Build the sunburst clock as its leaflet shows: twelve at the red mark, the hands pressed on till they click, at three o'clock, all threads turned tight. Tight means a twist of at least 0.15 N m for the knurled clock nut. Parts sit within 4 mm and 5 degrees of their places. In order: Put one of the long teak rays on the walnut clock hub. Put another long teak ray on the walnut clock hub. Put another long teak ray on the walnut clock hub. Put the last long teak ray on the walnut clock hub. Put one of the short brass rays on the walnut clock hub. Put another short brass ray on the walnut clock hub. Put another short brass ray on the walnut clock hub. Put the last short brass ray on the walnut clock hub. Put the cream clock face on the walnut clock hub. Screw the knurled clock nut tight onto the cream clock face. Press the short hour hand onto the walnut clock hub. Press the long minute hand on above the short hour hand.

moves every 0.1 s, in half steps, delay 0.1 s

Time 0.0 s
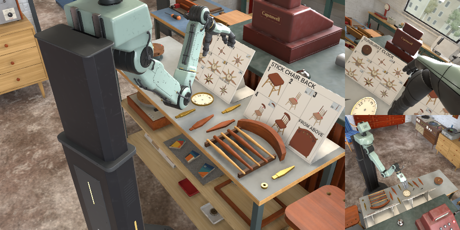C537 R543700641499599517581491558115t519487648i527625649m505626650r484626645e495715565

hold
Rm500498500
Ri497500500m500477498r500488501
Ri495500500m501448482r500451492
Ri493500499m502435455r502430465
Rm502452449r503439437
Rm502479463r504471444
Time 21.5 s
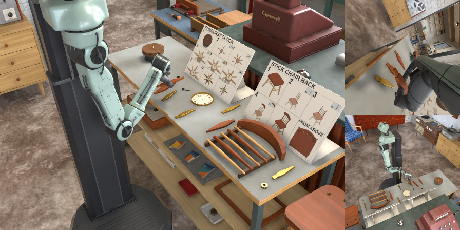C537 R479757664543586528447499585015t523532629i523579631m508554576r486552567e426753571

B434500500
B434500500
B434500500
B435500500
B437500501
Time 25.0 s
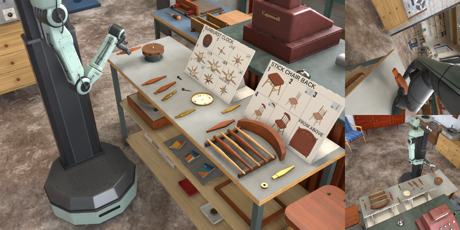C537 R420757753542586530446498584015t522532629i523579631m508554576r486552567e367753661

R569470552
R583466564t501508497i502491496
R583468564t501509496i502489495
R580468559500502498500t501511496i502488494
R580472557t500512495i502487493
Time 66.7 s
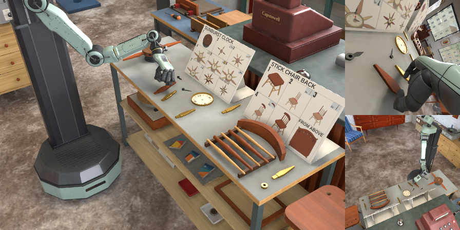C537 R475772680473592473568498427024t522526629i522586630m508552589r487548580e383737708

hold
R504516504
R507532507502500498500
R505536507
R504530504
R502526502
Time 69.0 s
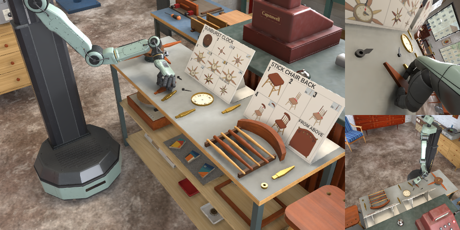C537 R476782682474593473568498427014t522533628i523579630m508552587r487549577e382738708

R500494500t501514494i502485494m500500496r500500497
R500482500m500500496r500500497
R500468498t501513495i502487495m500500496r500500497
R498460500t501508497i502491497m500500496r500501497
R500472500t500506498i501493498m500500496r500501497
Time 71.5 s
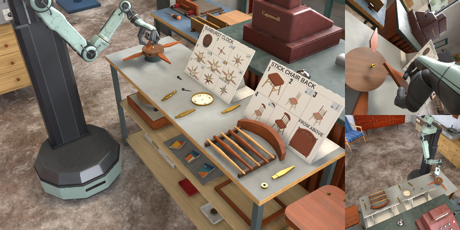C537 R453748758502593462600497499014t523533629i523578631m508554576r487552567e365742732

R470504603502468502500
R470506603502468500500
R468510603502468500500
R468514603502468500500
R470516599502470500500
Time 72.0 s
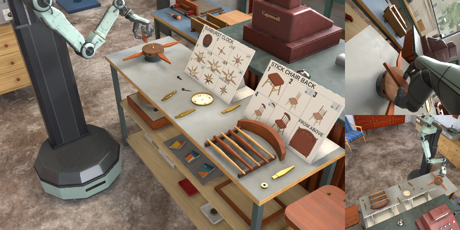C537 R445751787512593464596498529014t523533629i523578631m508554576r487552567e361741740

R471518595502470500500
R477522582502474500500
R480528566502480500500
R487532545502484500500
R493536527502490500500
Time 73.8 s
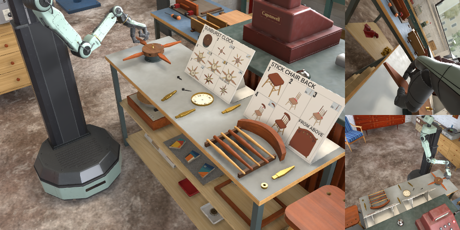C537 R439768808520593469586498551015t523533629i523579631m508555575r487552567e355742741

R503500494500500498500
R503500494
R503500494
hold
R502500496
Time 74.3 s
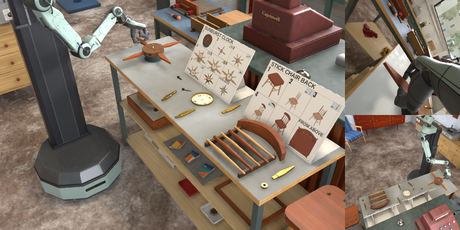C537 R440768807522593469586497551015t523533629i523579631m508555575r487552567e355743740

R502498496
R502498496
R502500496
R503500494
R503500492
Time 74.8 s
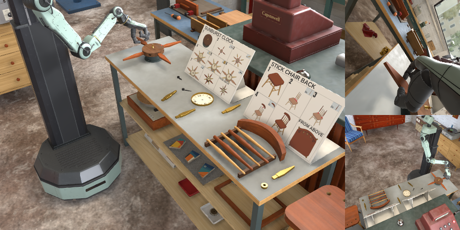C537 R441768806522593469586497551015t523533629i523579631m508555575r487552567e355743740

R505500491
R505500491
R505500493
R505500493
R505500491
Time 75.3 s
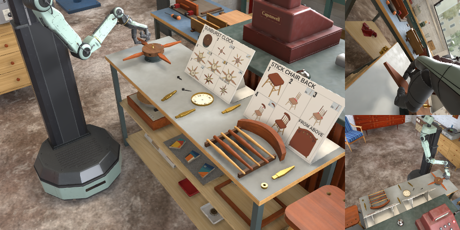C537 R442768804522593469586497551015t523533629i523579631m508555575r487552567e355743739

R503500490
R503500490
R505498493
R503498494
Rt500508497i502492497
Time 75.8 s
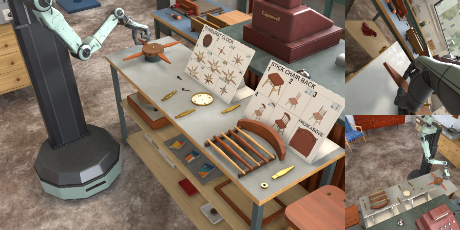C537 R443768802522593469586497552015t523533629i523579630m508555575r487552567e355744738

R500500500t500509496i502490496m500499501
hold
Rt500510496
hold
hold
hold
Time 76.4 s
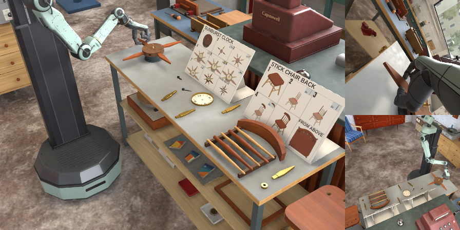C537 R443768802522593469586497551015t523533629i524579631m508554576r487552567e355744738

Rt500505498i501495498
Rt499500500i500499500
Rt500499500i500501500
hold
Rt500498500i500502500
Rt500498500
Rt500495500i499505500m500500501r500500501
Ri499505500m500499506r500498505
Rm500500507r500498506
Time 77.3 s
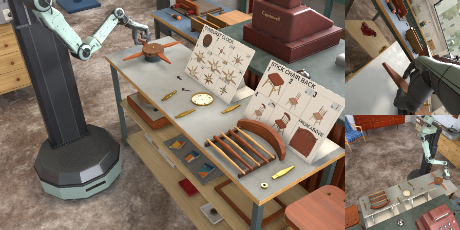C537 R443768802522593469586497551021t523529629i523583631m508554577r487552568e356744738

Rt499499500m500500507r500499506
Rm500500507r500499507
Rm500499506r500499506
Rr500499505
Rm500500502
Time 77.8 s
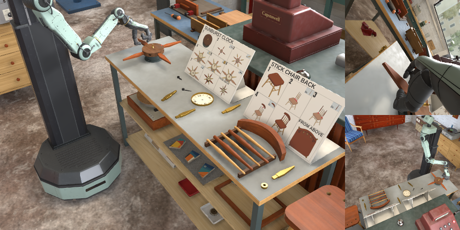C537 R443768802522593469586497551023t522527629i523586631m508552588r487549578e355744738

hold
R500486498500498500500m500500501
R503462494500496500500
R508452479500490498500t500504500i500496500
R519464456498480498500t500502499i500498499
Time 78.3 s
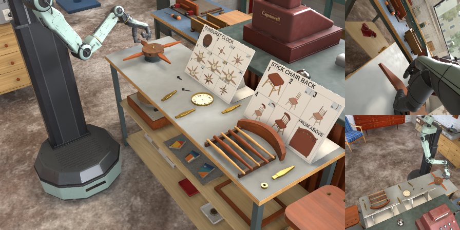C537 R444763801523592470584497554023t522527629i523586631m508552590r487549580e356743738

R527474437498472500500t500506498i500494498m500500498r500500498
R532474429498466498500t500501500i500498500m500501500r500499500
R535468425498464498500i500498500m499500500
R535460423496464498500t501505499i501494498m500500498r500500498
R535458423496464498500t500501500i500500501m500500501r500500501
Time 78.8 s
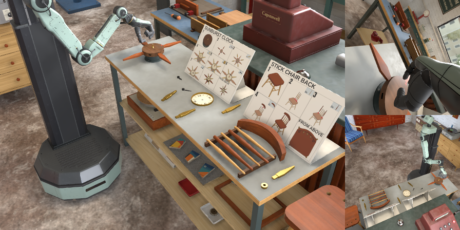C537 R452754783533591476565496576017t522531628i523581630m508553589r487548579e358746728

R535462423498464498500t500503499i500497499m501500500r500501500
R535476423498466498500t499498501i499503501m500500502r500500502
R535496423496466498500
R532512431496468498500t500498501
R529518443498472500500i500501501
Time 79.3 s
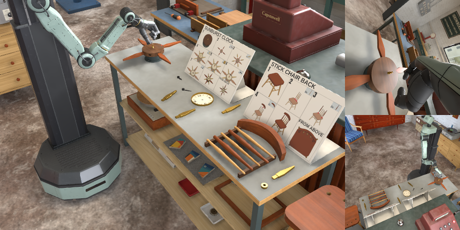C537 R462748763542590487535497594015t522532628i523580630m508552590r487548580e365745718

R521516458498480500500
R511510477
R503506492500498500500
hold
hold
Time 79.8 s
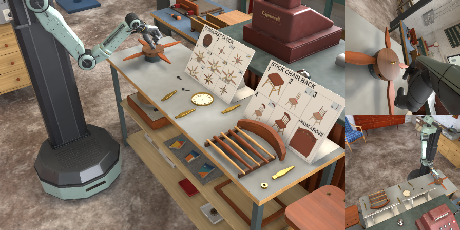C537 R466751756544589492523497597016t522532629i523581631m508552590r487548580e368745712

hold
B502500500
B506500500
B511500500
B515500499
R500500498 B520500499
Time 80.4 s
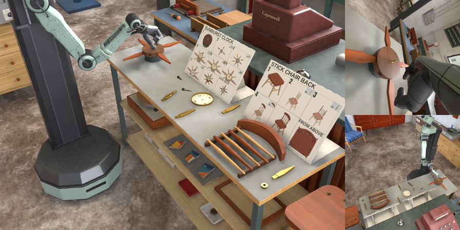C537 R467751754544589492523497597016t522532629i523581631m508552590r487548580e369745710

B524500499
B528500499
B532500498
B536500498
B540500498
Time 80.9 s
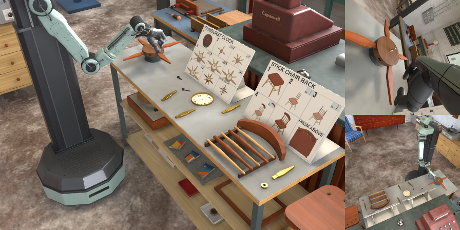C537 R476751740544589491524497597016t522532629i523581631m508552590r487548580e379745695

B543500498
B546500498
B550500498
B553500498
B555500498
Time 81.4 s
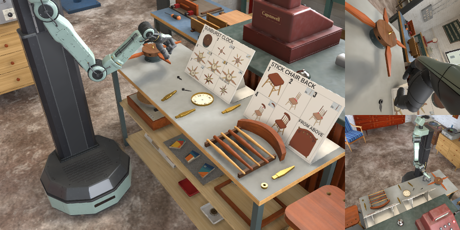C537 R488751720544589491525497597016t522532629i523581631m508552590r487548580e390745677

B557500497
B560500497
B561500497
B563500497
B565500497
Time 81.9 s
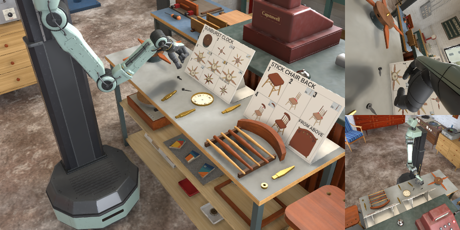C537 R507751688544589491525497597016t522532629i523581631m508552590r487548580e410745643

B566500498
B566500497
B566500497
B566500497
B566500497
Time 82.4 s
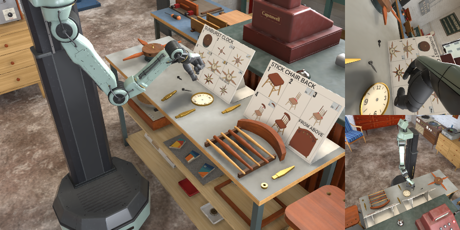C537 R524751658544589491526497596016t522532629i523581631m508552590r487548580e425745618

B566500497
B565500497
B564500497
B562500497
B560500497
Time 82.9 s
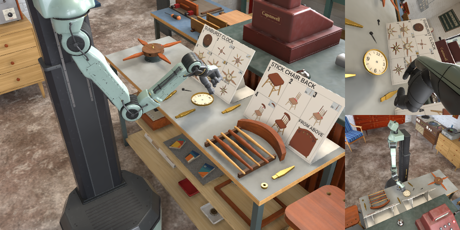C537 R545751623544589490527497596016t522532629i523581631m508552590r487548580e447745580

B559500498
B557500498
B554500498
B550500498
B548500498
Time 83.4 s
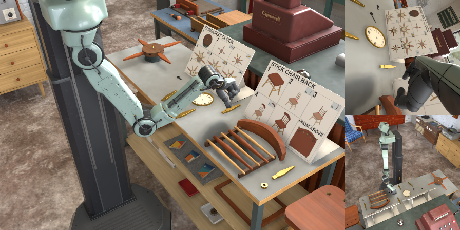C537 R561751594544589490528497596016t522532629i523581631m508552590r487548580e462745553

B545500498
B541500498
B537500498
B534500498
B530500499
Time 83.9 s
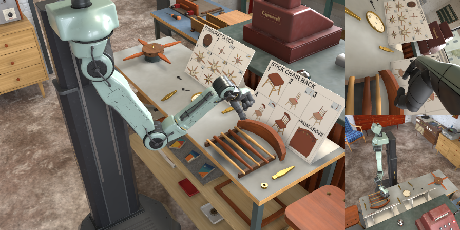C537 R571751575543589490529497596016t522532629i523581631m508552590r487548580e471745537

B526500499
B522500499
B518500499
B513500500
B508500500
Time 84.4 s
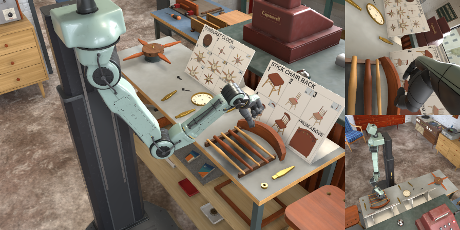C537 R578751562543589489529497596016t522532629i523581631m508552590r487548580e478745525

hold
hold
hold
hold
hold
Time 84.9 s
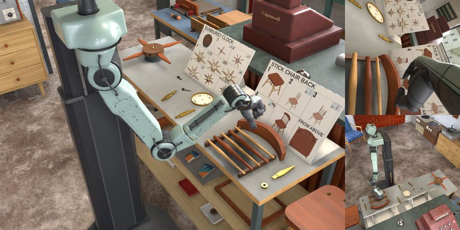C537 R579751560543589489529497596016t522532629i523581631m508552590r487548580e479745523

R516514468500484498500
R530528435500468496500
R535534420500464498500
R537532420500464498500
R537530424500464496500
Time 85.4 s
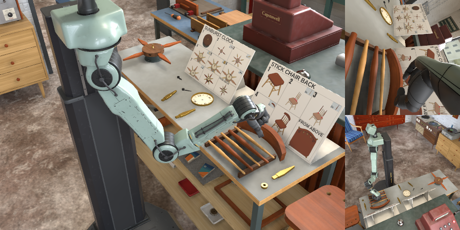C537 R584756550546589498511497599016t522532629i523581631m508552590r487548580e483743517

R535532423500464496500
R535532423498464496500
R537530426498466496500
R532526431498470498500
R529524439498472498500
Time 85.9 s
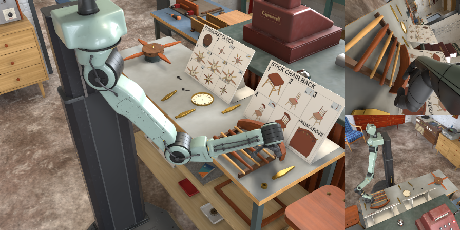C537 R595765530548587514476497597016t522532629i523581631m508552590r487548580e497734506

R526522445498474498500
R524518450500476498500
R521516458498480498500
R513512471498488500500
R506506487498494500500
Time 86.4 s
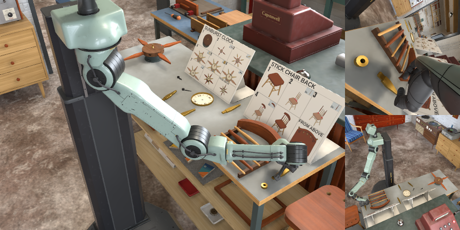C537 R602771515545586526452498588016t522532629i523581631m508552590r487548580e513717496

hold
hold
hold
hold
hold
R496516504500498500500
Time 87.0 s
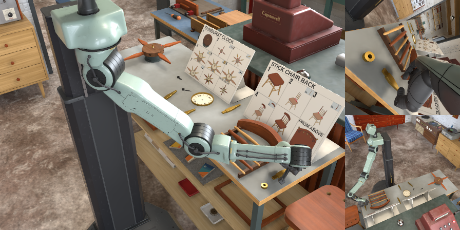C537 R603772514544586527451498587016t522532629i523581631m508552590r487548580e513717495

R493534505
R494538503
R496530502500498500500
R498524500
R500520500500500500500
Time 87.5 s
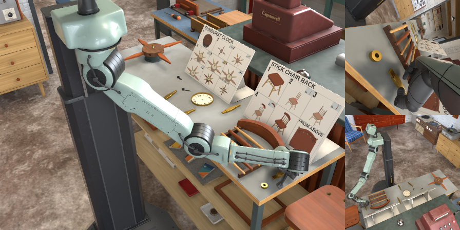C537 R601780515543586528449498586016t522532629i523581631m508552590r487548580e514716495

R500512500
hold
hold
R498504498t500502500i500498500
Rt500505500i500495500
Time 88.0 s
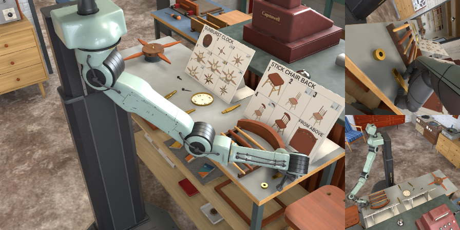C537 R601781515544586527449498586016t522532628i523581630m508552590r487548580e514716495

hold
Ri500495500
Ri500495500
Rt500501500
Rt500502500i500496500
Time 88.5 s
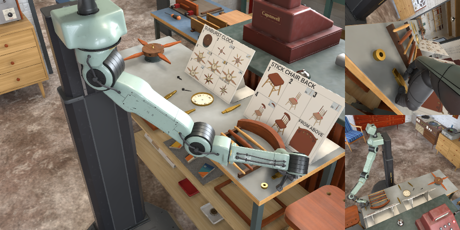C537 R601781514544586527449498586009t522537628i524576630m508552590r487548580e514716495

Rt500498500i500500501
Rt501502498i501496498m500500498r500500498
Rt501507496i501492496m500499496r500500496
Rt501511495i502489495
R500494500m500500496r500500496
R500482500t501510497i502490497m500500496r500500497
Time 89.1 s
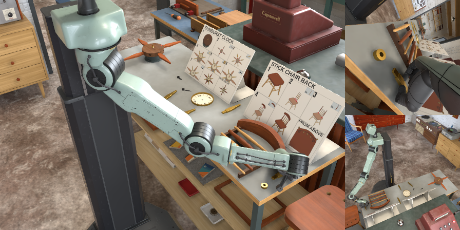C537 R601781514543586527450498586005t522538627i524572629m508552586r487548576e514716495

R500466500t501507498i501493498m500500496r500500497
R500460502t500503499i500496499m500500496r500500497
R500474502m500500496r500501497
Rm500500496r500501497
Rm500500497r500501497
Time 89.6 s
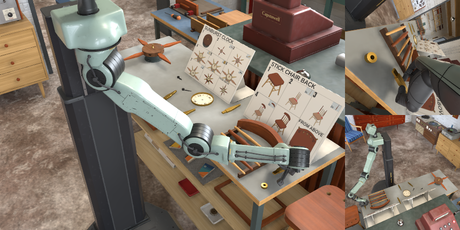C537 R601774515544586527450498586006t522538628i524573630m508552579r487549571e513717496

Rm500501498r500501497
R498498500500502500500m500501498
R493488507500510500500m500502498r500502499
R486478515500518500500
R482472518500524500500t501505499i501495498
